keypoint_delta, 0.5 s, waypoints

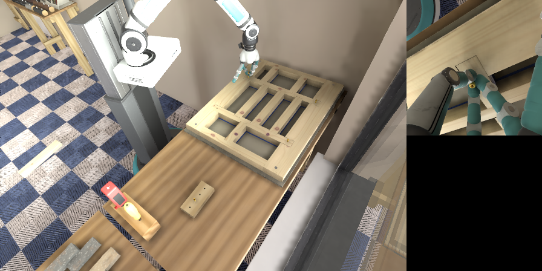R 164 820 1104, 0 100 0, 85 0 -53, 1, tips 0 -8 147, 108 -35 133, 5 5 148, -6 8 147, -110 -36 132. Base. Camera 900, -9 77 63, 99 11 0

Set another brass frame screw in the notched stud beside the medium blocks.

R500504500504501498496501502t500503499i500500500m499499499r502498499l500501500
